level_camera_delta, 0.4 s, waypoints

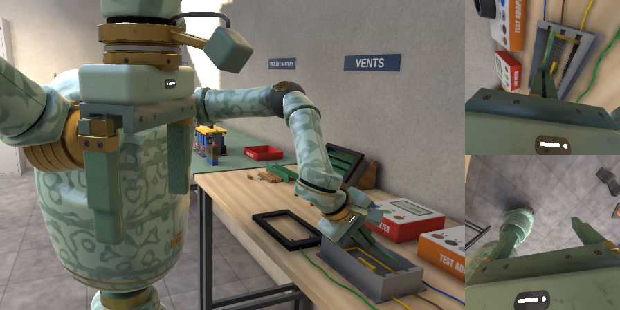R -74 120 315, 0 100 0, -30 0 -95, 110. L 293 355 712, 63 71 32, -66 70 -26, 3. Base. Camera 443, 0 23 97, 100 -2 0

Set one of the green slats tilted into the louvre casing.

R500500500 L508505502500500500497
